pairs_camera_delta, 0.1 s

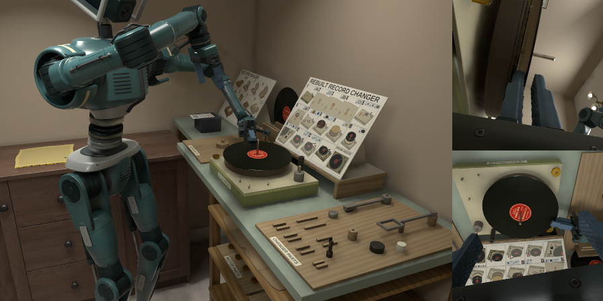R -50 -222 1220, 22 85 47, -54 -29 79, 110. L 105 -39 1469, 9 40 -91, 2 -92 -40, 10. Base. Camera 583, 1 -94 -35

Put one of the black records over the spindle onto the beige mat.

R: position x=+0 y=+0 z=+0 | L: position x=+0 y=+0 z=+0 rotation rx=+0.0 ry=+0.0 rz=-0.1 grip=+6 | base forward=+0 left=+0 turn_left=+0.0
